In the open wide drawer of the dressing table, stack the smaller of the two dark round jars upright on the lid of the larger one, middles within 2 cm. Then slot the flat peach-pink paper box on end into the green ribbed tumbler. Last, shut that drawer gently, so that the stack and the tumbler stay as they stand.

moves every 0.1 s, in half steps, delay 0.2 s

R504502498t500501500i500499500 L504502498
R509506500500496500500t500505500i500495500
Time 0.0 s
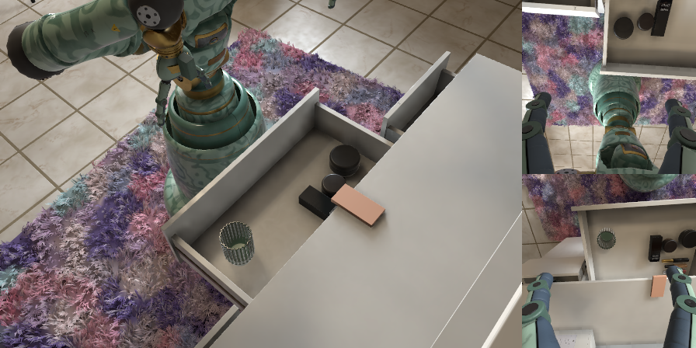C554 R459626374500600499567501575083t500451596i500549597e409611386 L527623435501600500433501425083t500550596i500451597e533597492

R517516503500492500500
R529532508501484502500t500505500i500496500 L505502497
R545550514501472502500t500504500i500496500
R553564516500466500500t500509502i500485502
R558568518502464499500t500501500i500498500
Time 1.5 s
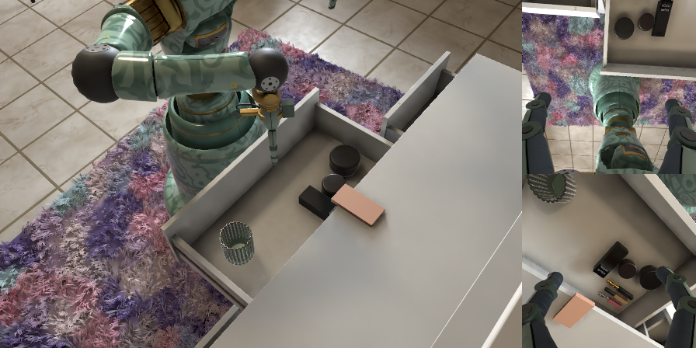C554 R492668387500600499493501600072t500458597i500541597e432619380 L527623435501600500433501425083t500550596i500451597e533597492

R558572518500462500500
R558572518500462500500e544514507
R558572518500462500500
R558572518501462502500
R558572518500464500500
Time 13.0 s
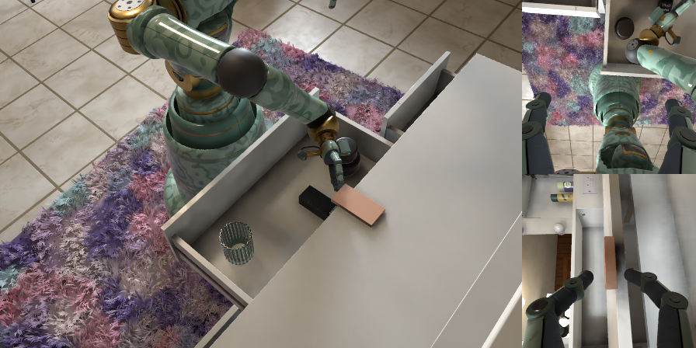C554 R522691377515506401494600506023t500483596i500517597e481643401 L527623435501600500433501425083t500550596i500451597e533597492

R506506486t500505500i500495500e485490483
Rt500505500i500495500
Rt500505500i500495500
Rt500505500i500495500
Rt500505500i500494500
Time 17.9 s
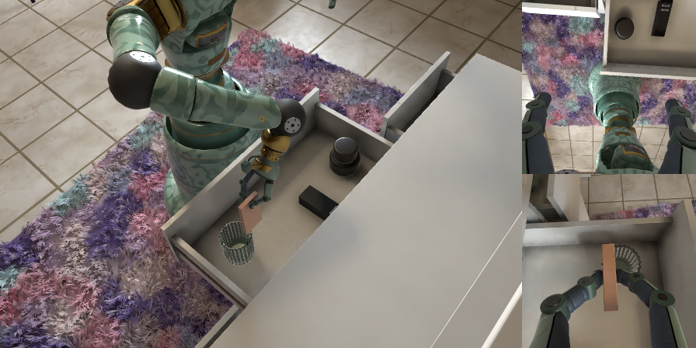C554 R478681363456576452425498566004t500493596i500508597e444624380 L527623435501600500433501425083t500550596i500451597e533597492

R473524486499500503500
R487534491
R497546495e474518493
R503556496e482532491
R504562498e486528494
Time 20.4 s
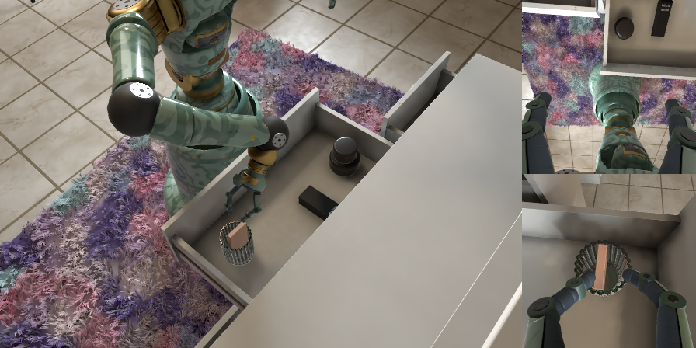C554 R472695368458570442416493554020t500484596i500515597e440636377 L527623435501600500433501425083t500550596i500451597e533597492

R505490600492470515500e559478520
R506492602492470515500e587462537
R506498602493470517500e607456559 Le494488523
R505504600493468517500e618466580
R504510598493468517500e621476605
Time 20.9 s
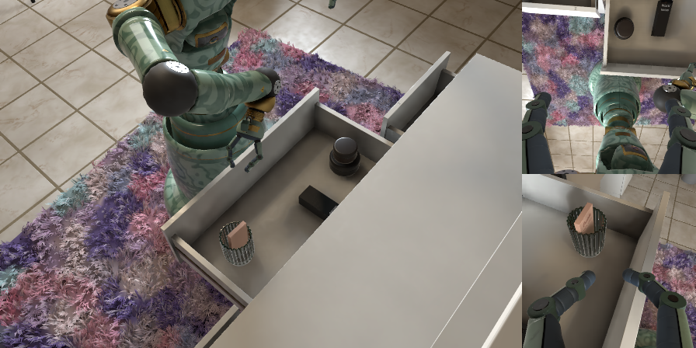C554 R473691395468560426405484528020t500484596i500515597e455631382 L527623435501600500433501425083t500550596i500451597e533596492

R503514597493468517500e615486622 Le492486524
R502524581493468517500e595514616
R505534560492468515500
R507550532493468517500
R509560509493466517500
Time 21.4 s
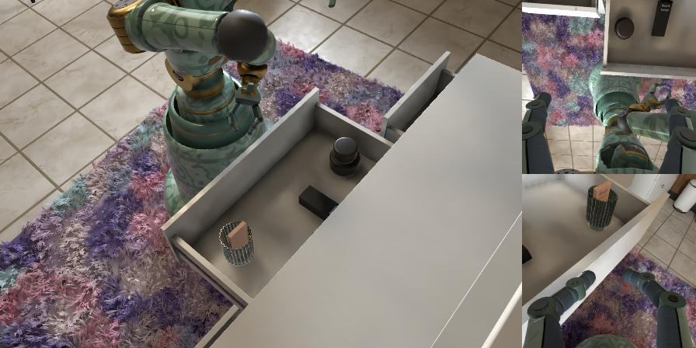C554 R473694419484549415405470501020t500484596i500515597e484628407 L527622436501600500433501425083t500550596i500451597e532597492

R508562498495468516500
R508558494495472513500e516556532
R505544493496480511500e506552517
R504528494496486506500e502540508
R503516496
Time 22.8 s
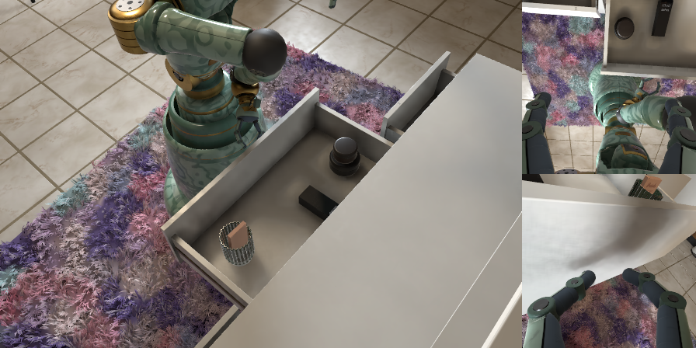C554 R475710421506542409415455473020t500484596i500515597e491646419 L527623436501600500433501425083t500550596i500451597e533597492

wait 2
R505504493
R511504490
R515504486
R522504480e496496488
R527504473e495492485
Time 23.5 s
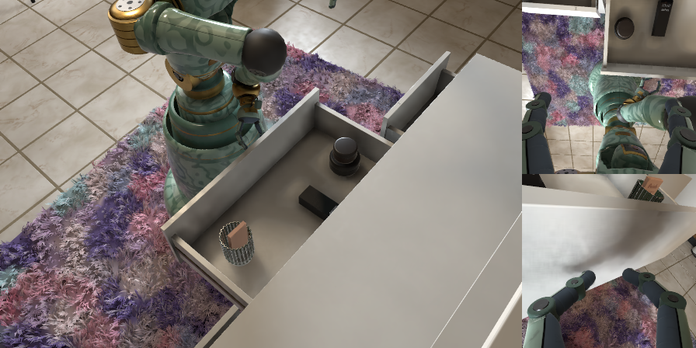C554 R477710420506542409415455474020t500484596i500515597e491646418 L527623436501600500433501425083t500550596i500451597e533597492

R535504467e493492486
R544504458t500492504e490488480
R549504454t500489505e489484478
R550504453t500487505e490482480
R551504450t500486505e489482478
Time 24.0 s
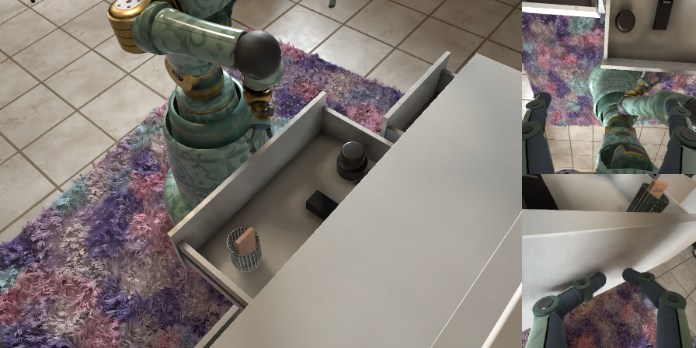C554 R484710413506542410415454473012t500492593i500515597e489643413 L527623436501600500433501425083t500550596i500451597e533597492

R553504449t500484505e488486481
R553504449t500482506e490486485
R552504452t500481505e491486487
R552506452t500480505e492488488
R554506451500500500500t500479505e491494487
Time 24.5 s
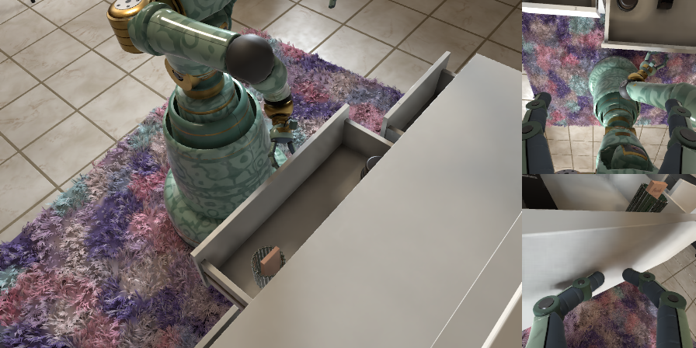C554 R496710402506542409415454473013t500491594i500515597e486641407 L527623436501600500433501425083t500550596i500451597e533597492

R556506450t500477504e484502477
R556506450t500476504e479510470
R555506453t500475504e481510476
R555508453t500475503e483512479
R554506456e489506487
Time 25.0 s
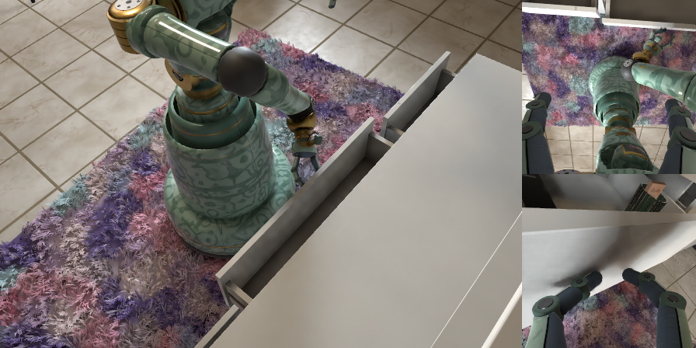C554 R509709391505542409415454474015t500489595i500515597e482643402 L527623435501600500433501425083t500550596i500451597e533597492

R550506457t500476502e495500494
R547506464e496500495
R540506469e494502492
R534506474e495498494
R530506479
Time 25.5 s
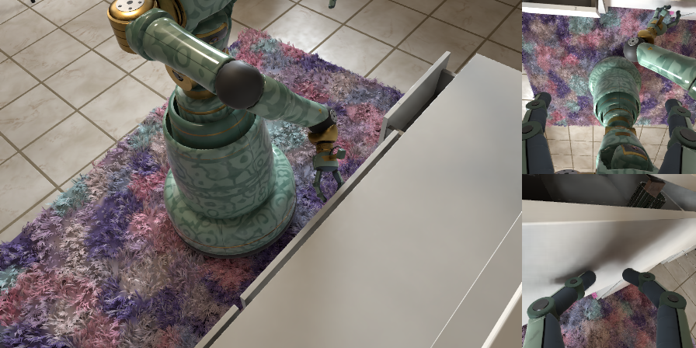C554 R519710381505542409415454474020t500484596i500515597e480648400 L527623435501600500433501425083t500550596i500451597e533597492

R524506481t500481502
R521506488t500482502
R517506489t500483502
hold
Rt500484502
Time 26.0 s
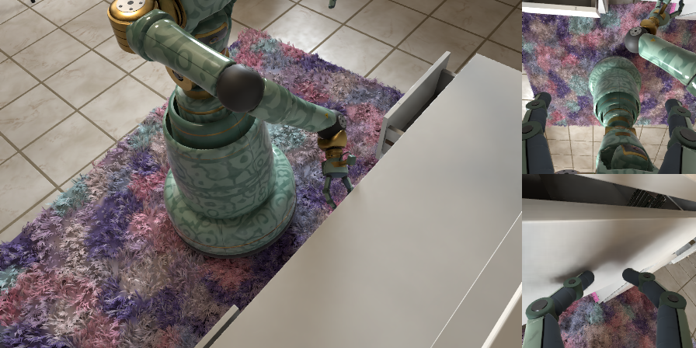C554 R523710378505542409415454474021t500483596i500515597e480651401 L527623435501600500433501425083t500550596i500451597e533597492

hold
Rt500485502
hold
R511506495t500486502
hold
R513506494t500487502
hold
R512506492
R513506491t500487503
hold
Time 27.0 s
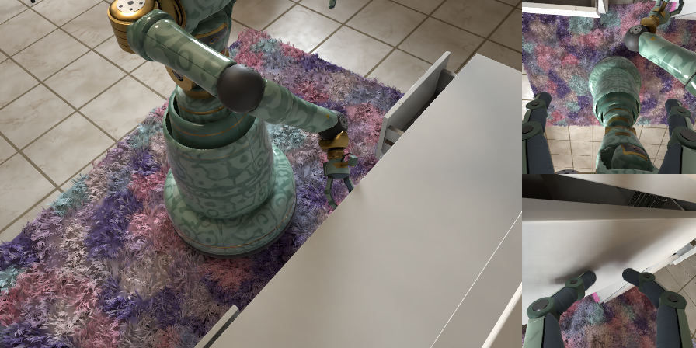C554 R524710377506542409415454473019t500485596i500515597e481652401 L527623435501600500433501425083t500550596i500451597e533597492

R512504492
R512504492
hold
R513504489
hold
R505506496500500500500 L505502496
R505504496
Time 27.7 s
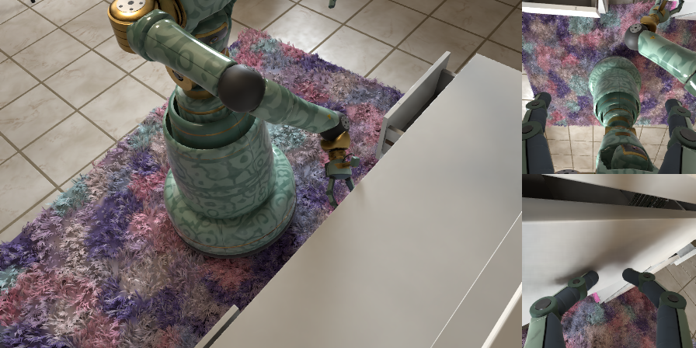C554 R525710377506542410415454473018t500487596i500515597e481652401 L527623436501600500433501425083t500550596i500451597e533597492

Rt500485502
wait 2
Rt500487502
R505506497499502498500
R501504502
R492504511t500480500i500508500
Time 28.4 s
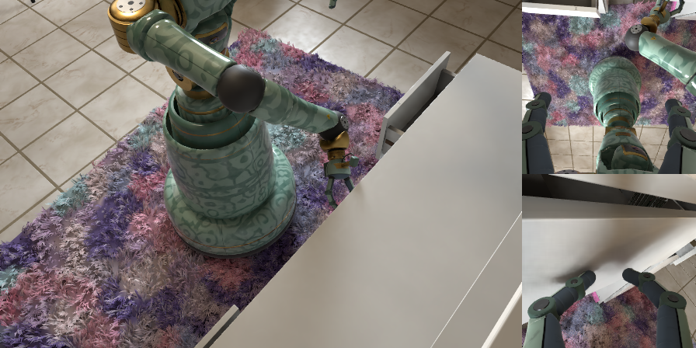C554 R524710377505542409415454474021t500484596i500515597e481652401 L528623436501600500433501425083t500550596i500451597e533597492

R477500522t500468495i500520500
R464494531t500475496i500524500
R458482536t500492499
R457474539t500504501
R457470539500500500500t500508502
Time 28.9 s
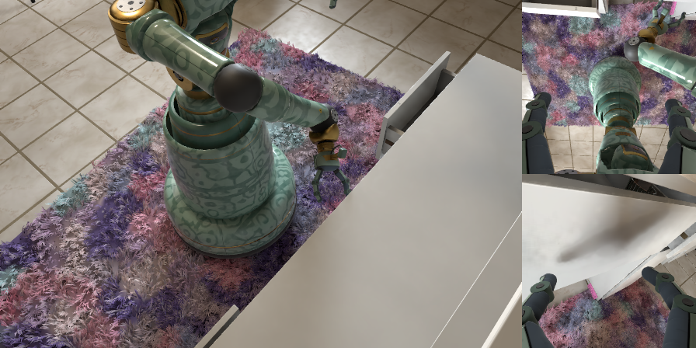C554 R518708383505542409415454474071t500452594i500534598e479649399 L528623436501600500433501425083t500550596i500451597e533597493

R458470536
R464472531
R472478525
R482488518
R491496509
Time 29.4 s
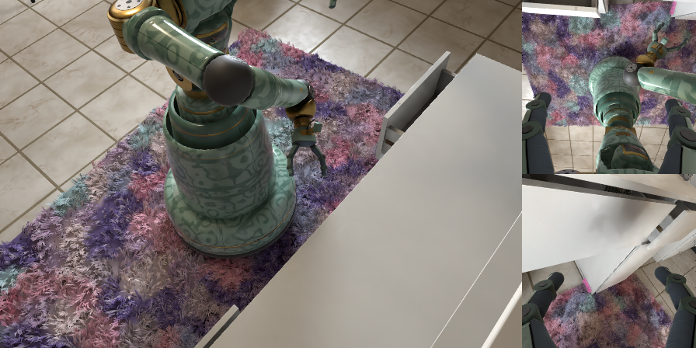C554 R506699393506542409415455473070t500459596i500540597e476641395 L528623436501600500433501425083t500550596i500451597e533597493

R497500504
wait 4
R504506498
R504506500
R504506500
hold
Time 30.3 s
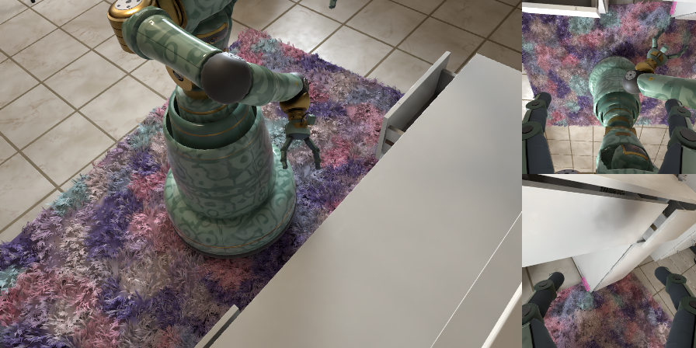C554 R504697395506542409415454474070t500460596i500540597e476639395 L528623436501600500433501425083t500550596i500451597e533597493

hold
hold
hold
hold
hold
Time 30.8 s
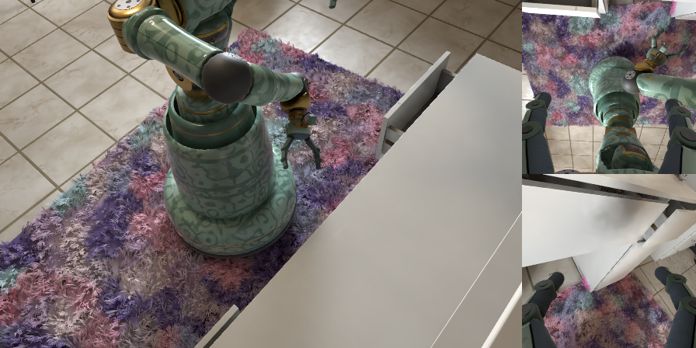C554 R504697395506542409415454474070t500460596i500540597e476639395 L528623436501600500433501425083t500550596i500451597e533597493

hold
hold
hold
hold
hold
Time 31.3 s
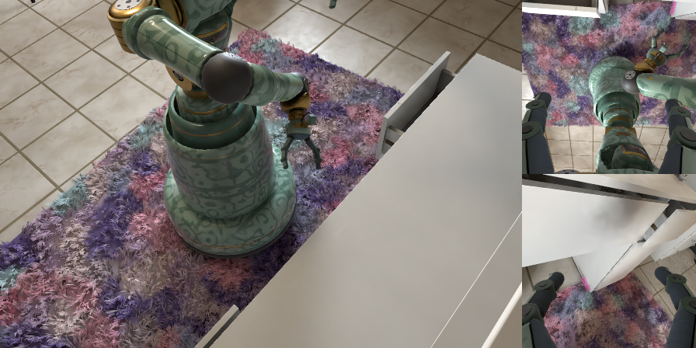C554 R504697395506542409415454474070t500460596i500540597e476639395 L528623436501600500433501425083t500550596i500451597e533597493

done
